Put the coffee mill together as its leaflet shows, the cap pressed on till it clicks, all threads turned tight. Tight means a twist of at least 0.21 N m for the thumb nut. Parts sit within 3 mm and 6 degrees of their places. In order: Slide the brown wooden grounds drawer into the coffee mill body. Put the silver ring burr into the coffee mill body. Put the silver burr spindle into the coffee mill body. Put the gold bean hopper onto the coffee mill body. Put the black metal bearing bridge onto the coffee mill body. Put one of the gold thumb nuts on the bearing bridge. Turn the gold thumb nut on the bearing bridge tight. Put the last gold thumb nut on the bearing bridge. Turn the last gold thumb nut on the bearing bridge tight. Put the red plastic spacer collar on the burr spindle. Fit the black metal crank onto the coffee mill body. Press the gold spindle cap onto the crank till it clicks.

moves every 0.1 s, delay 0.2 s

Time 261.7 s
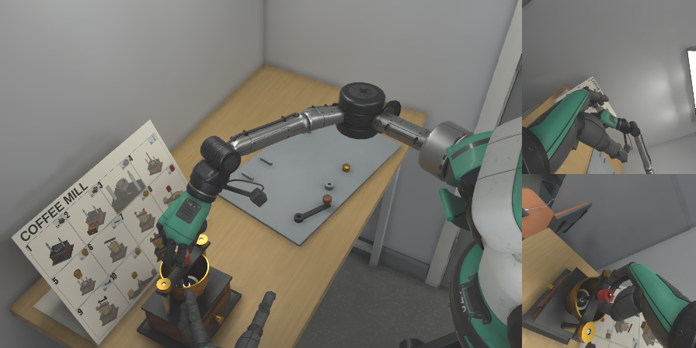C543 R462718426480597510452499412019t516529624i524563625m506562625r490543556l478542551e551676489 L489670368506482598599489492096t515512623i521394624m504394625r487393622l472396602e571734299

R500505500
R500505500
R501505500
R501503500
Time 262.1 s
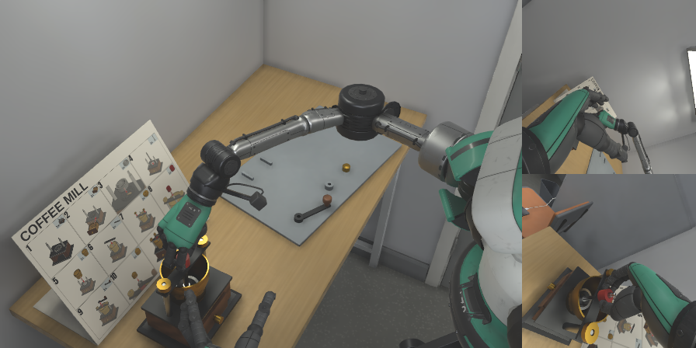C543 R462721426480597510452499412018t516529624i524563625m506562625r490543556l478542551e551677489 L489670368506482598599489492096t515512623i521394624m504394625r487393622l472396602e571734299

hold
R500500500
hold
Rt500507498i499495499m500497499
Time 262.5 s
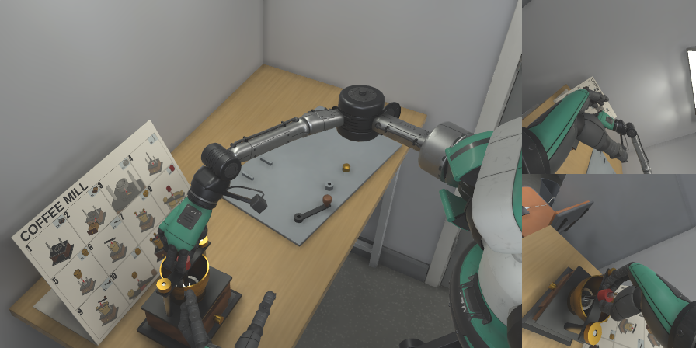C543 R462722426480597510452499412018t516529624i524563625m506562625r490543556l478542551e552678489 L489670368506482598599489492096t515512623i521394624m504394625r487393622l472396602e571734299

Rt500502500i500498500m500499500
Rt500499500i500501500m500501500
Rt500499500i500501500m500501500
Rt500498500i500502500m500502500
Rt500498500i500503500m500503500
